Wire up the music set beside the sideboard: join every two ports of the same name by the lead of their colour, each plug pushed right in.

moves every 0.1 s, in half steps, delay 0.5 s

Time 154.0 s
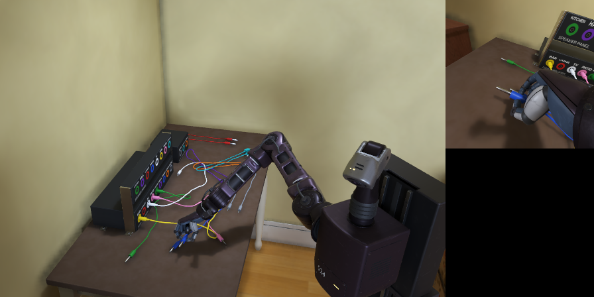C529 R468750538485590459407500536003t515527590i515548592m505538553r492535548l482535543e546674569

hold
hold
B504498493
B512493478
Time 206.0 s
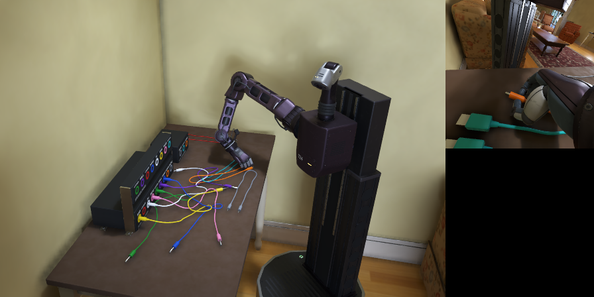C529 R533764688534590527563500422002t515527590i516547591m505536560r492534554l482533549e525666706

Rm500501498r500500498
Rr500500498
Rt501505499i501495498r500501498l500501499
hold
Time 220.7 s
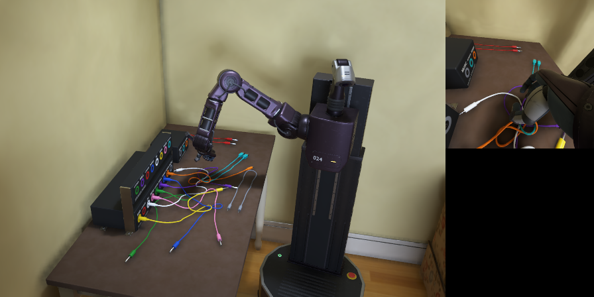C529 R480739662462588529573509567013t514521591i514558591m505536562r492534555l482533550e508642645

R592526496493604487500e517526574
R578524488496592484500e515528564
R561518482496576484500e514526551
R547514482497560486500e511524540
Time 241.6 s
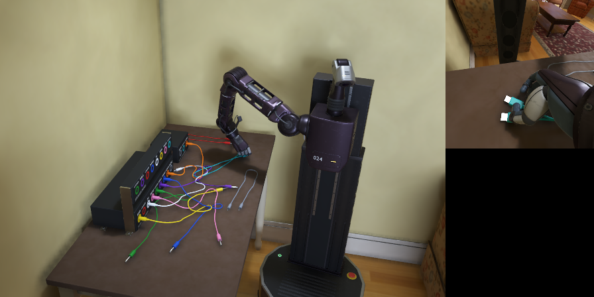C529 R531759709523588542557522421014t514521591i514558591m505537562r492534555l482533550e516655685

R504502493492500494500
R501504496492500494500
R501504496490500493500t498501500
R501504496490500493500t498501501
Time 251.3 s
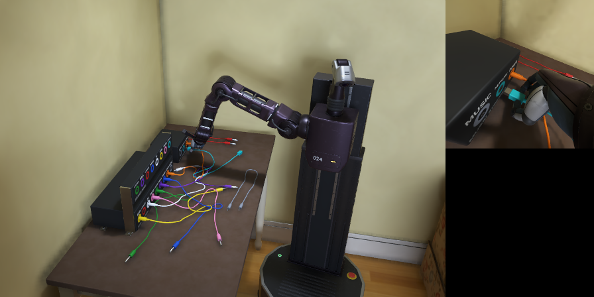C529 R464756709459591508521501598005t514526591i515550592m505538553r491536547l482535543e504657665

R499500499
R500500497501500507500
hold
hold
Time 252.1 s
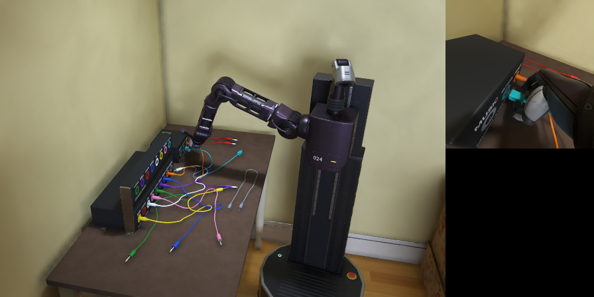C529 R461755710456589509520500598005t514526591i515550592m505538553r491536547l482535543e503659665

R492498497500506500500
R489498497500506500500i506474478
R487498499500506500500
R484498499500506500500
R484498499500506500500
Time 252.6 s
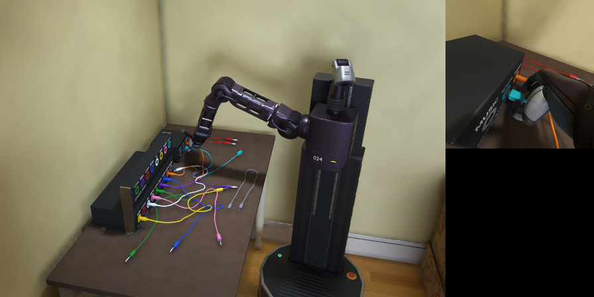C529 R461755710456589510521500598005t514526591i515550592m505538553r491536547l482535543e503659664

R484498499500506500500
R484498499500506500500
R483498497500506500500
R482496498500506500500
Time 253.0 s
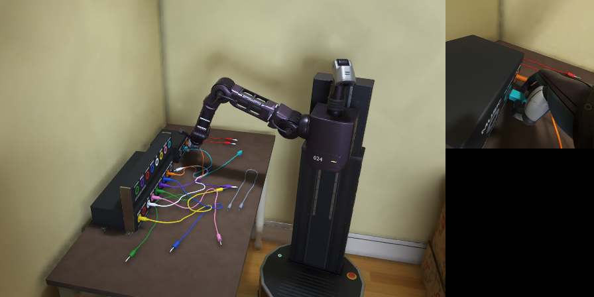C529 R460755710457589512526500597004t513527591i515551593m505538553r491536547l482535543e503660664

R480496497501508501500
R480496497501510501500
R482496498501502501500
R483494500500492500500
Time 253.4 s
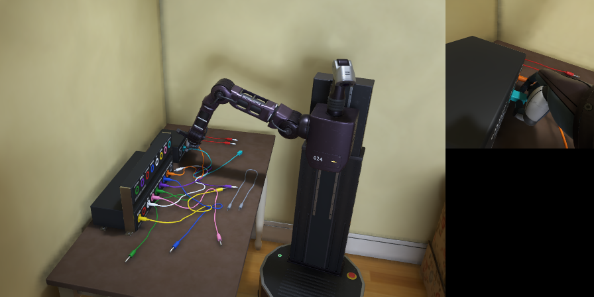C529 R458755710457589514531500595004t511528590i515552593m505538553r491536547l482535543e502661665

R486496503500484500500
R487498501499484501500
R492498500
R493498499501496501500
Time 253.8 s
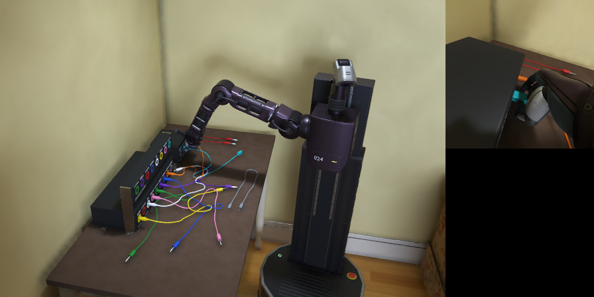C529 R457755710459589517537499593003t509529589i515552593m505538553r491536547l482535543e502662665

R494498497
hold
hold
hold
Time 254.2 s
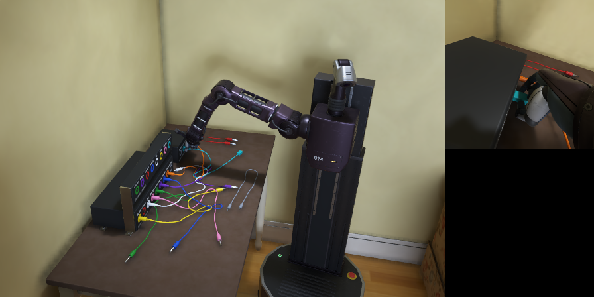C529 R457755710458590514531500595003t508529589i515553593m505538553r491536547l482535543e502662665

hold
R500498497t509523485i506474479m500500501l500500501
R506498497t507512494i503484490m500499504r500500501l501498502
R509498497t506498500i500499497m500498507r500499505l501499504
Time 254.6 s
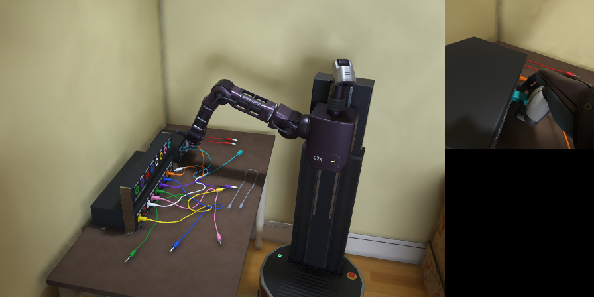C529 R457755710457589514530500595003t509529589i515553593m505538553r491536547l482535543e502661665

Rt505492502i499506498m500500505r500498508l501499506
Rt504491502m500500505l500499505
R503494497t502493501i499506500m500500504
R510478496t501498499i500502500
R520460494t500501499l500500501
R547448488i500499500
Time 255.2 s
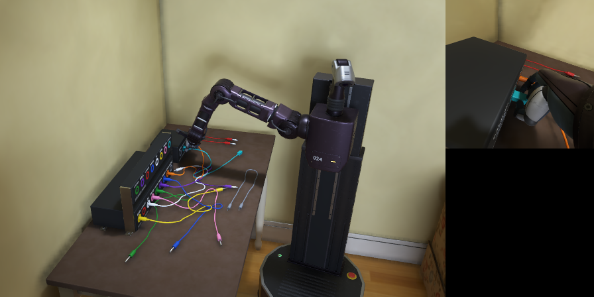C529 R458755710457589514530500596003t511528590i515552593m505537557r492535549l482533545e502661664

R572448482
R593456478500502503500t499500500
R601466477
R586476479500500503500
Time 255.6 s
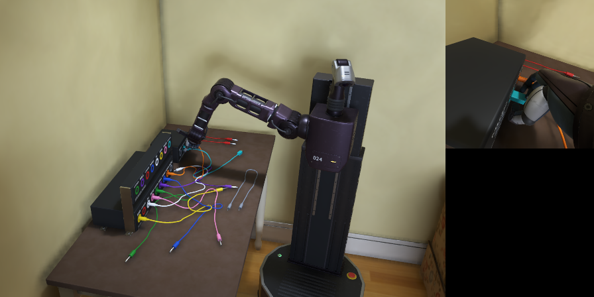C529 R458754710457589514529500596015t515520591i514559591m505536562r492534555l482532550e503659664

R562484486
R533492493
R513496496
R503498497
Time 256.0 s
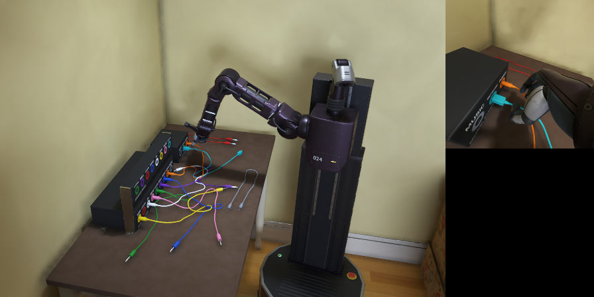C529 R470744707456589514529500596013t515521590i514558591m505536562r492534555l482533550e508647660

hold
hold
B496499500
B484497500
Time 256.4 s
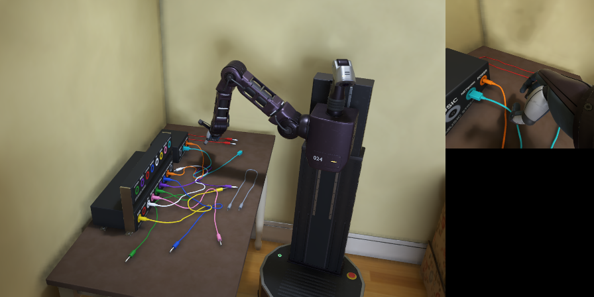C529 R483741704455588514529500596013t514521590i514558591m505536562r492534555l482533550e513640662

B469494500
B459493500
B461493500
B473495500
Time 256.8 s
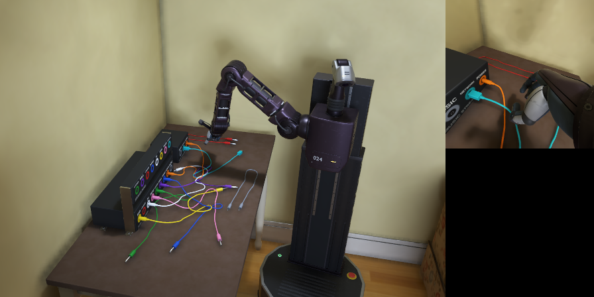C529 R483741704455588514529500596014t514521590i514558591m505536562r492534555l482533550e513640661

hold
hold
hold
hold
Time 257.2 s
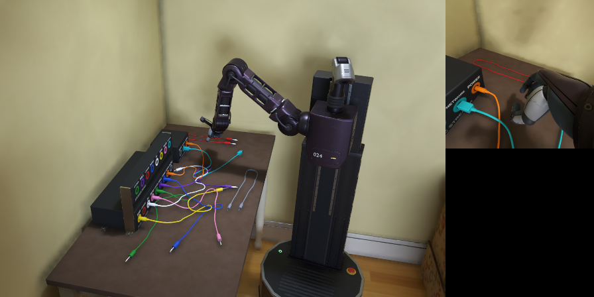C529 R486741714455588514530500596014t514521590i514558591m505536562r492534555l482533550e516640672

hold
hold
hold
hold
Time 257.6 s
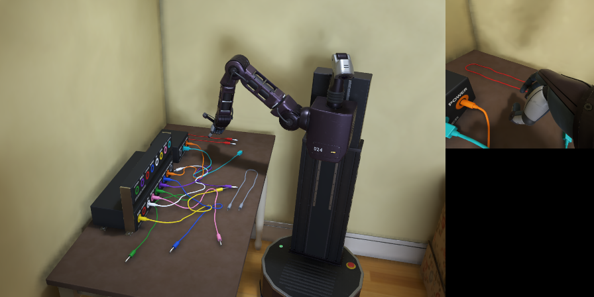C529 R487741721455588514529500596014t514521590i514558591m505536562r492534555l482533550e517640679

R499500496500498500500
R480510477497482494500
R448526439494454486500e491516511
R413540392496420479500e489526520
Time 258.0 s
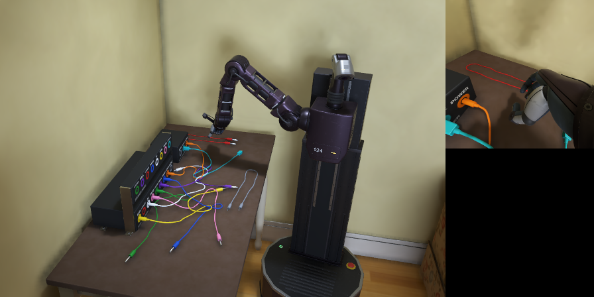C529 R487741721455588514529500596014t514521590i514558591m505536562r492534555l482533550e517640679

R393540358497398480500e486532525
R393528344501390484500e486534523
R409512357504402493500e487532521
R440502396506432500500e491524514
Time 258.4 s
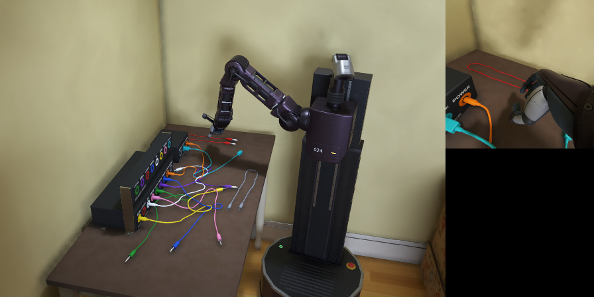C529 R486741720456589512526500597014t514521590i514558591m505536562r492534555l482533550e517640679

R471496448503466503500
R492496480
hold
hold
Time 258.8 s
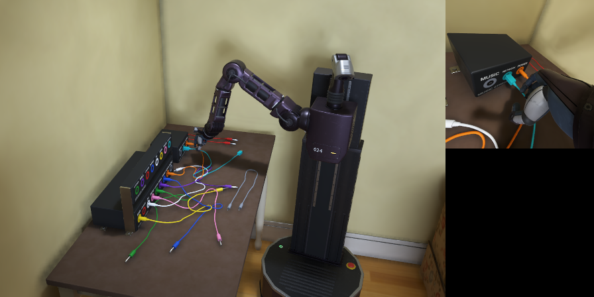C529 R468749695469594487467502594014t514521590i514558591m505536562r492534555l482533550e514646682

hold
hold
hold
hold
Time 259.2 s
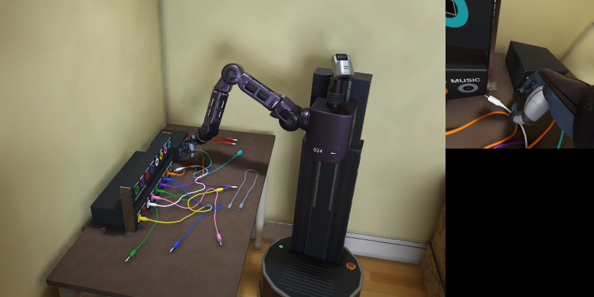C529 R460749682474595481440500580014t514521590i514558591m505536562r492534555l482533550e513648684

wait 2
R489508489500502500500
R475520477500504500500
R463534469500506500500
R465542470
R476544479500504500500
R490544490
R499540496
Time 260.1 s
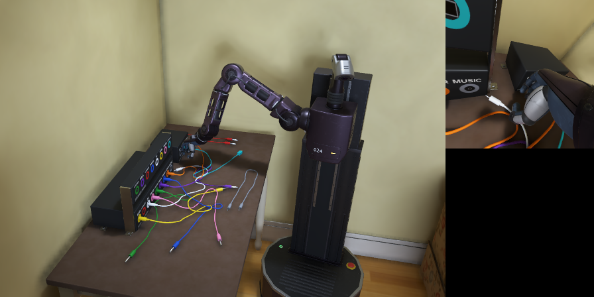C529 R459749681474595480440500580014t514521590i514558591m505536562r492534555l482533550e513649683

R501534499
R501522499
hold
hold
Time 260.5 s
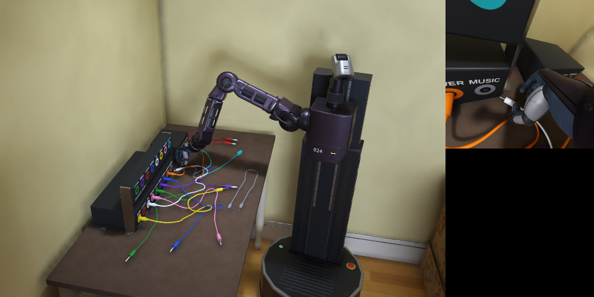C529 R452757676474595481443500582014t514521590i514558591m505536562r492534555l482533550e507658682

hold
hold
Rt501505500i501495500
R503500500500502500500
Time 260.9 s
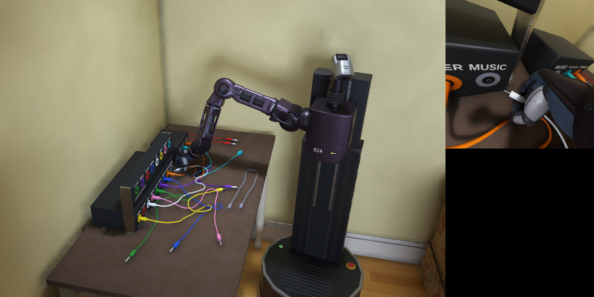C529 R452764676474595481443500582014t514521590i514558591m505536562r492534555l482533550e505665683

Ri500495500
Rt500503500i500495500
Ri500495500
Rt499498500i500497500
Rt500503499i501497499m500500499l501500499
Rt500507497i501494497m500500497r500500497l501500498
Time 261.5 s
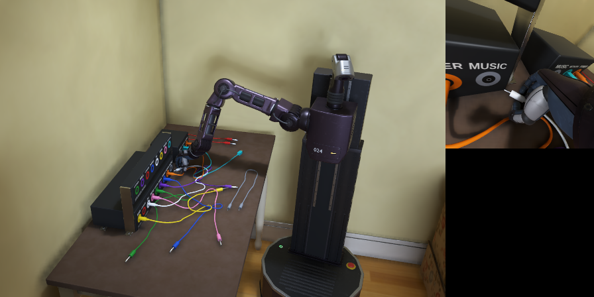C529 R452764676474595481443500582009t515523590i515554591m505536562r492534555l482533550e505665683

R501500499t501510496i502492495
R501496499t500508497i501493497m500500497l501500498
R501482499m500500497r500500498l501500498
R501464499i501493497r500500498
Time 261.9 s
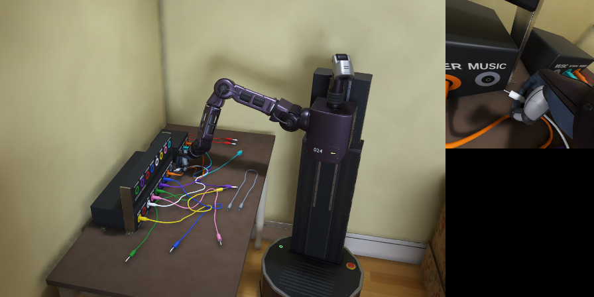C529 R452764676474595481444501583005t515525590i515549592m505536562r492534555l482533550e505665683

R501456499t501509496i502492496m500500497r500500498l500500498
R503460500r500500498l500500498
R500474500i501491496m500500497r500500498
Rt501509496r500500498l500501498
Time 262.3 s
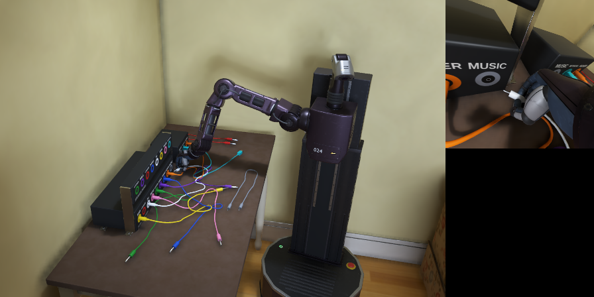C529 R452764676474595481444500583001t515527589i516547590m506536559r492534553l483533548e505665683

R501498499i499491495m500501498r500501498
hold
Rt502510496m500501499l500501499
Rr500501499
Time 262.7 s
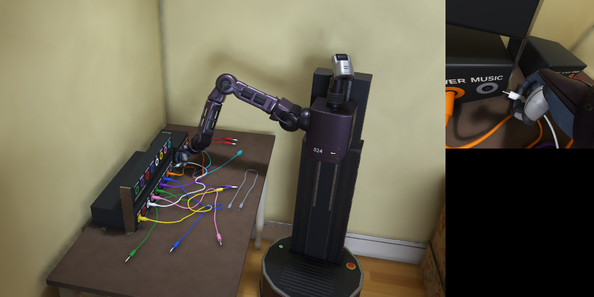C529 R452757676474595481444500583001t514528590i518547591m506536556r492534550l483533546e507659682

R501498499
R501488499t501512494i502490493l500501499
R501470499500502503500r499501499
R503456497
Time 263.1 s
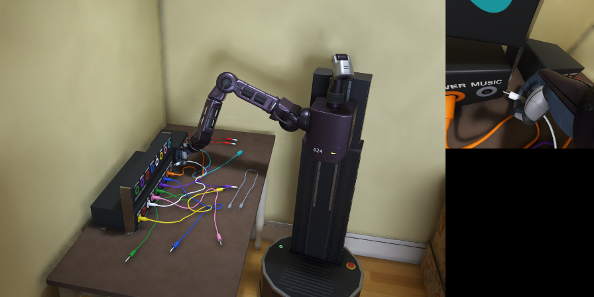C529 R452756676474595481444500583001t514528590i516546591m506537553r492534548l482534544e508657681

R503454497t502512494i501489494
R501464499t503513493i501489493
hold
R501494499
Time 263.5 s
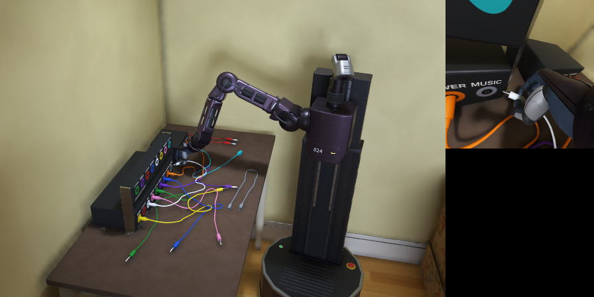C529 R452755676474595481444500583001t514528590i516546591m506538553r492535547l482535543e508657681

hold
hold
Rt502512494
B504503497
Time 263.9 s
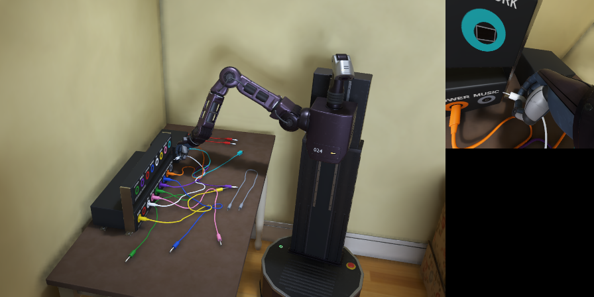C529 R452747675472594482444500583001t513528590i516546591m506538553r491536547l482535542e511651680

B510507493
B518512488
B525517483
B532521478
B539526473
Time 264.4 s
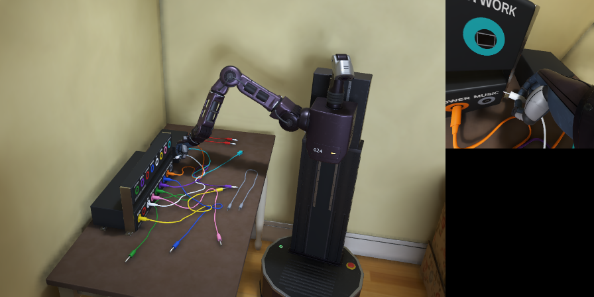C529 R452747675472594482444500583001t513528590i516546591m506538553r491536547l482535542e511650680

B545529470
B549532467
B553535464
B557537461
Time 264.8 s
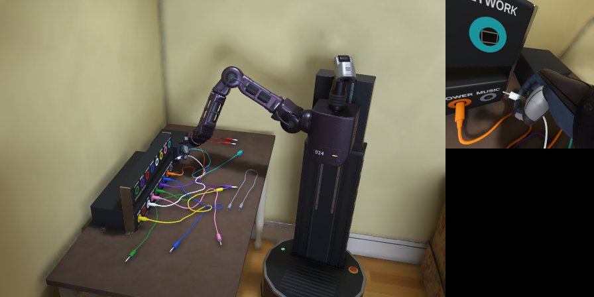C529 R454747673472594482447500585001t513528590i516546591m506538553r491536547l482535542e513650676

B559538459
B561539458
B562540458
B561540459
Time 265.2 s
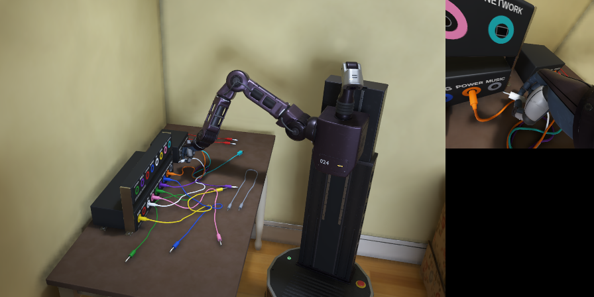C529 R460747666470594485454500589001t513528590i516546591m506538553r491536547l482535542e519650664

B560539459
B558537460
B555535462
B550533466
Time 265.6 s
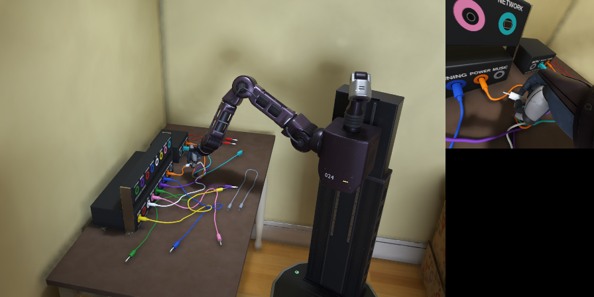C529 R466747656469594488465500594001t513528590i516546591m506538553r491536547l482535542e524650647

B546530469
B540526473
B534523476
B527519481
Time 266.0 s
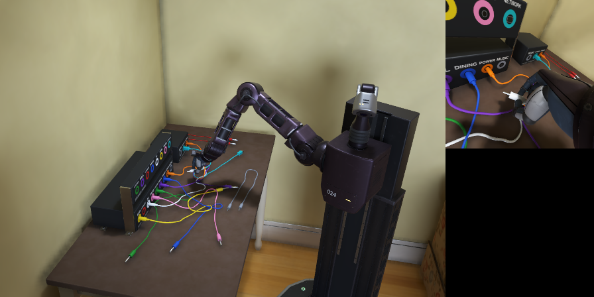C529 R472747644468594492477500597001t513528590i516546591m506538553r491536547l482535542e528650628

B520514486
R503498500 B512508492
Rt501512494
hold
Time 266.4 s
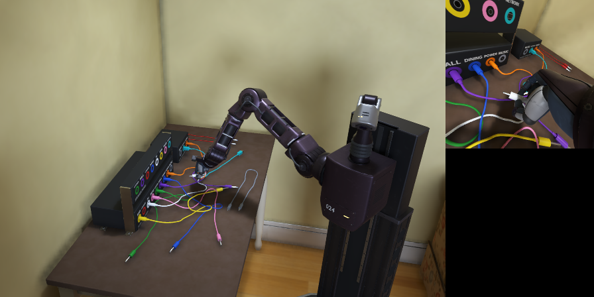C529 R474747635467594496486500599001t513528590i516546591m506538553r491536547l482535542e529650614

hold
hold
hold
hold
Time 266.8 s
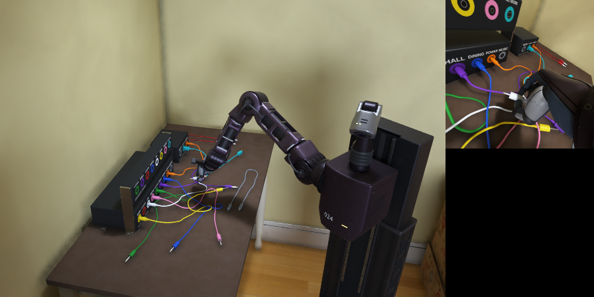C529 R475747630467594497490500599001t513528590i516546591m506538553r491536547l482535542e530650607

hold
Rt503511495i502489494
hold
Ri502490494
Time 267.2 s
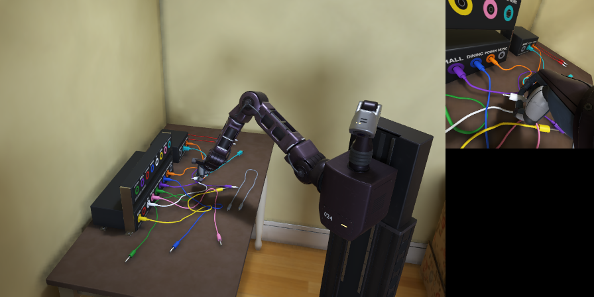C529 R476747631467594497490500600001t511528590i516546591m506538553r491536547l482535542e530650607

Rt504510495i501491494
Ri501491495
Rt504509496i502492495
Rt503508496
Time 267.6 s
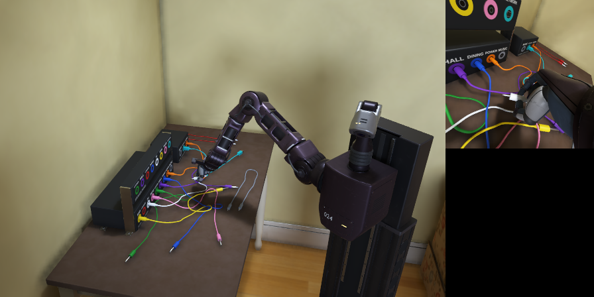C529 R476747631467594497490500600001t511528590i516546591m506538553r491536547l482535542e530650607

R493488493500504500500i500493496
R480470486500512500500t503509496
R462446473500520500500t504510495i499492496
R446426463501528499500i501491495
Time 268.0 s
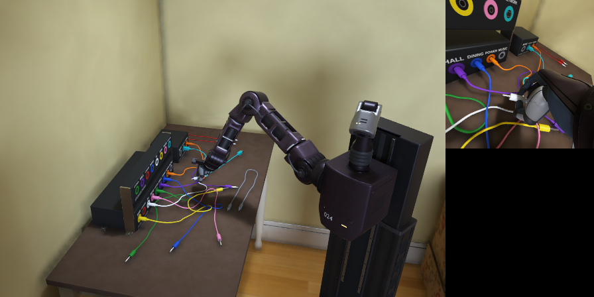C529 R476747631467594497490500600001t511528590i516546591m506538553r491536547l482535542e530650607

R435414454501534499500
R430410454500536500500t503509495i499492495
R428430464499530499500
R425458484499518499500t504508496i499493496
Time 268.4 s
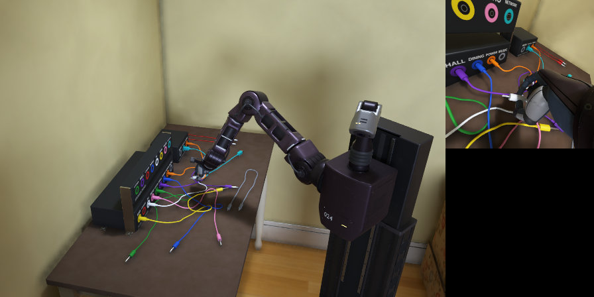C529 R474745630467594498493500600001t511528590i517547591m506538553r491536547l482535542e529649606

R431486501
R439498510t504509496i501491495
R459500510500500503500
R482500504
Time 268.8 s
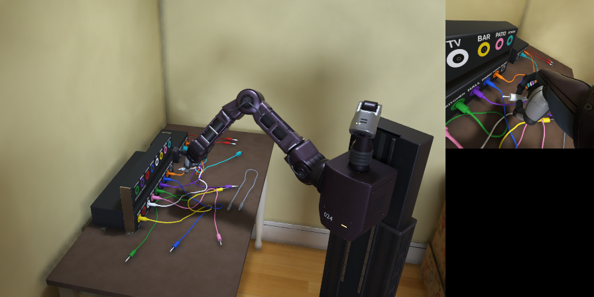C529 R462729623468594505514499599001t511529590i518546592m506538553r491536547l482535542e525645598

Ri498492495
R501498499i497493496
hold
Rt504508496
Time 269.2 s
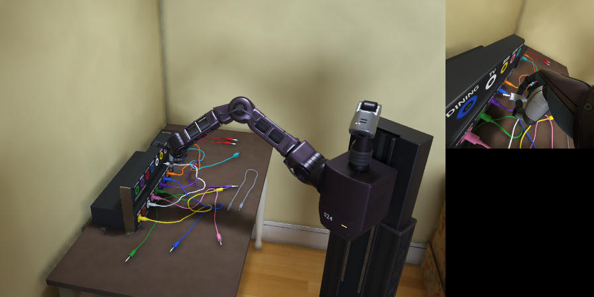C529 R448724622469595507522500598001t512528590i518546592m506538553r491536547l482535542e518652595

Ri499493496
hold
Rt503507497i501493496
Rt503508496i502492495
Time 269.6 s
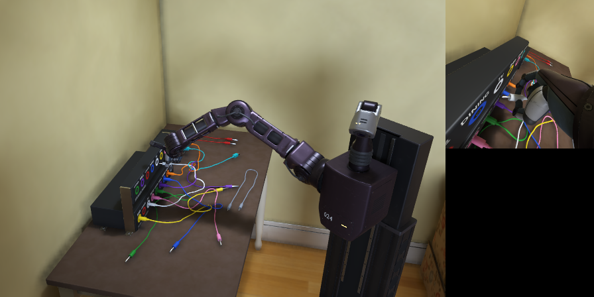C529 R446725622468595507522500598001t512529590i520546591m506538553r491536547l482535542e516655595

Rt502509496i502491495
Rt502510495
R501498499500504497500t502511495i501490494
R500498500499508496500
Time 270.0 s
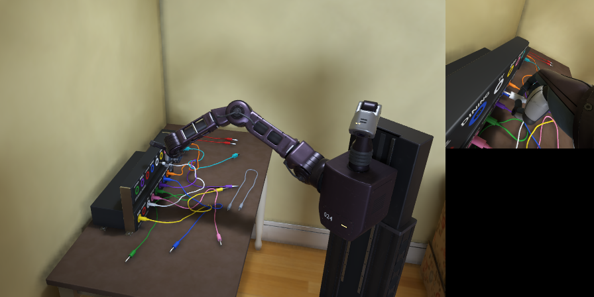C529 R445725622468595507522500598001t514528590i515547592m506538553r491536547l482535542e516655595

R497498500499510493500
R497498500499510493500
R499498499499510493500
R500498500499510496500
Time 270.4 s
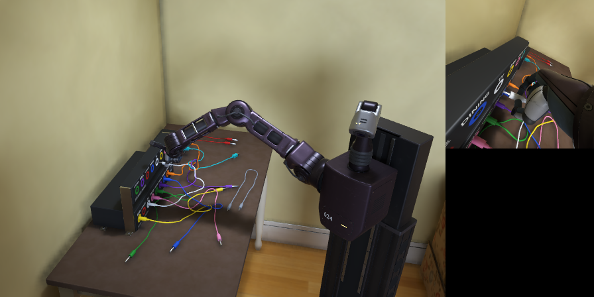C529 R445725622468595507522500598001t514528590i517547592m506538553r491536547l482535542e516655595

R500498500499510496500
R500498500497510494500
R497498500497508494500
R494498500499508496500
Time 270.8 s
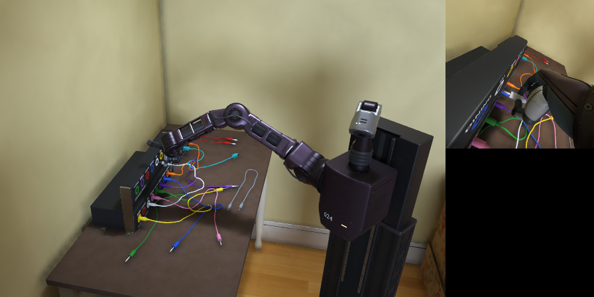C529 R445724623472596508528500596001t513528590i516547592m506538553r491536547l482535542e514657593

R490498501500506497500
R487496501
R492498500506500511500
R499498499510500524500t502510495
